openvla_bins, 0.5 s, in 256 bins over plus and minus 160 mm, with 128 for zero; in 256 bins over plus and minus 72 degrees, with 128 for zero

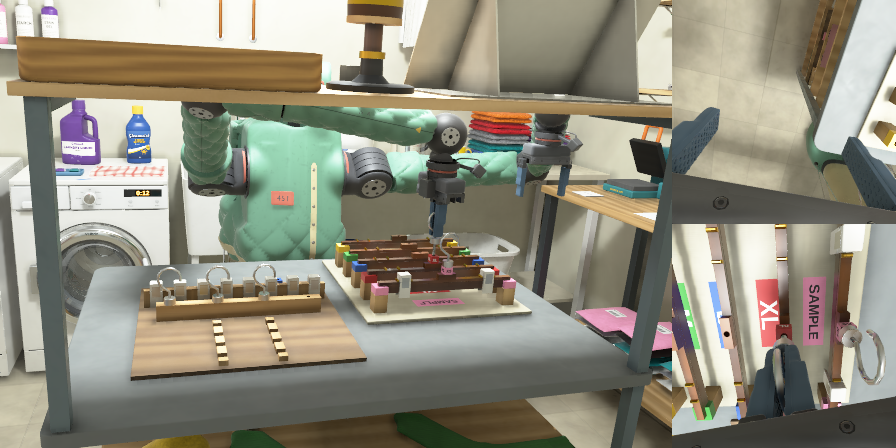R 217 14 1300, -5 96 26, 43 26 -86, 4. L 525 -83 1535, -5 96 26, -97 2 -26, 110. Base. Camera 500, 5 -96 -26

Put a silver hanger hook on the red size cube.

127 138 130 128 128 128 0 128 128 128 128 128 128 255 128 128 128
